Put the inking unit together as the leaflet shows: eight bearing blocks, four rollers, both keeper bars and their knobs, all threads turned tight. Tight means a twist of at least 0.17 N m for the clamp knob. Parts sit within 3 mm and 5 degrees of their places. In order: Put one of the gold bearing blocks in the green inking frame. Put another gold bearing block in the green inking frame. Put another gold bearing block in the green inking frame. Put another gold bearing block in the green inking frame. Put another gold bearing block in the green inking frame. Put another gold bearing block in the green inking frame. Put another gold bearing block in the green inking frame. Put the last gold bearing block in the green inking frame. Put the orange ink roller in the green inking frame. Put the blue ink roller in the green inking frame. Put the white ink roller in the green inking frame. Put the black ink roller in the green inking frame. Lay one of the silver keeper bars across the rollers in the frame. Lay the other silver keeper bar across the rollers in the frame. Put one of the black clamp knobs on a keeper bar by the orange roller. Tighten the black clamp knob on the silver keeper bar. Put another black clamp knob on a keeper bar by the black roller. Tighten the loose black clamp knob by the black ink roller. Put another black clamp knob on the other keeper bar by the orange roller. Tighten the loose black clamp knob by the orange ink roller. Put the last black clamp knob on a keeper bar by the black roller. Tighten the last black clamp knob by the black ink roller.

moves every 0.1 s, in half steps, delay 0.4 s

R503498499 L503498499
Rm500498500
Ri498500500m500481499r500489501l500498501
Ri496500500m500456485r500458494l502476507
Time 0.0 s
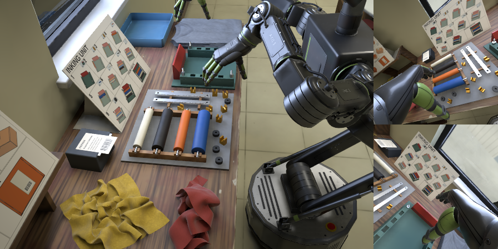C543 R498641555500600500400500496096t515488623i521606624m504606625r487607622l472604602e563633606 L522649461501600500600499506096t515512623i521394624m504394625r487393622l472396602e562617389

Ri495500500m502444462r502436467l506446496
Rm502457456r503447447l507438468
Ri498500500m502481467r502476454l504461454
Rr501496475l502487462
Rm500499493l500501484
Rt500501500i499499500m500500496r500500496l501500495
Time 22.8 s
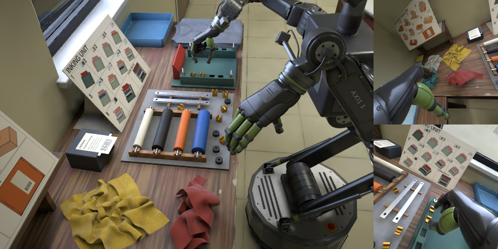C543 R506678536496597475401500517020t515522624i515572625m507543574r490540566l479539560e569639611 L530628375500600500595500530096t515512623i521394624m504394625r487393622l472396602e601633360

B506537439
B507542432
B507545426
B507546424
B508545425
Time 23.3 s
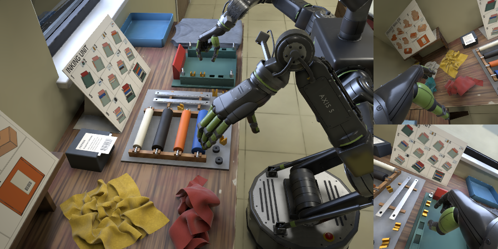C543 R513677540492597476405500532020t515522624i515572625m507543574r490540566l479539560e586639605 L511628377500600500599500515096t515512623i521394624m504394625r487393622l472396602e579633351

B508543429
B506539435
B505534443
B504528453
B503521466
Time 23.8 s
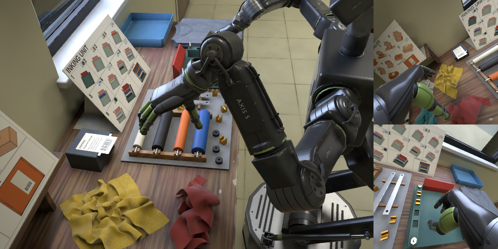C543 R526677545486597480418500557020t515522624i515572625m507543574r490540566l479539560e614639587 L480628388500600500599500487096t515512623i521394624m504394625r487393622l472396602e538633345

B501512480
hold
hold
hold
hold
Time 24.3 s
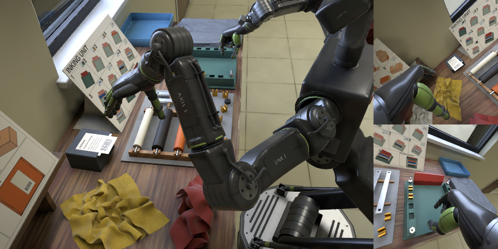C543 R533678546483597482428500569020t515522624i515572625m507543574r490540566l479539560e628639574 L463628399500600500596500472096t515512623i521394624m504394625r487393622l472396602e514633347

hold
R499496478t500499500 L500498500
R497492457
R493492429
R490496406 L503498499
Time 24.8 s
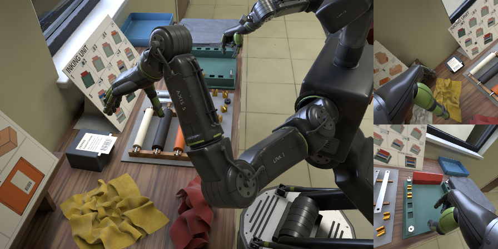C543 R534678546483597482428500569020t515522624i515572625m507543574r490540566l479539560e628639574 L464628399500600500596500472096t515512623i521394624m504394625r487393622l472396602e515633347

R488500396e414476485
R488500394e406470475
R488498394
R489500395
R489500395
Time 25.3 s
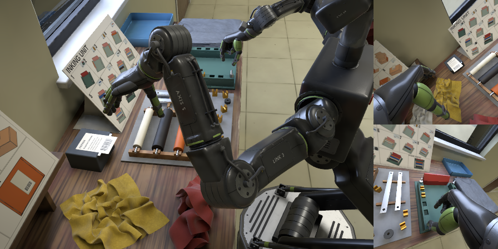C543 R531677529483597482428500569021t515521624i515572625m507543574r490540566l479539560e617636573 L464628399500600500596500472096t515512623i521394624m504394625r487393622l472396602e515633347

R489500395e400476437
R489498395e405476429
R489498395500498500500e409480417
R489498395e417484412
R489500395e424488408
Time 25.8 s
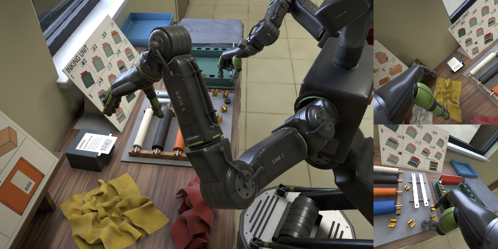C543 R527677497483597482428500569021t515521624i515572625m507543574r490540566l479539560e585628559 L464628399500600500596500472096t515512623i521394624m504394625r487393622l472396602e515633347

R488500396e434490402
R488504396e448476398
R491520400e458476397
R492536410
R495552437e465536433
